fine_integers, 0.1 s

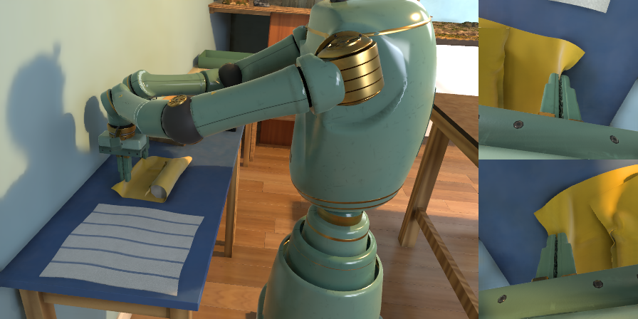R 590 -66 40, 1 -2 -100, -100 1 -1, 1. L 592 72 37, 0 1 -100, 100 -1 0, 2. Base. Camera 212 940 555, 8 -89 -44, -99 -12 6
59024,-6610,4018,22004,-22335,247,143,59216,7224,3710,-22318,-22028,-88,204,0,0,0

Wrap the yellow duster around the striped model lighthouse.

58970,-6516,4001,22027,-22350,288,353,59143,7223,3762,-22360,-22068,-88,355,22,-2,-5
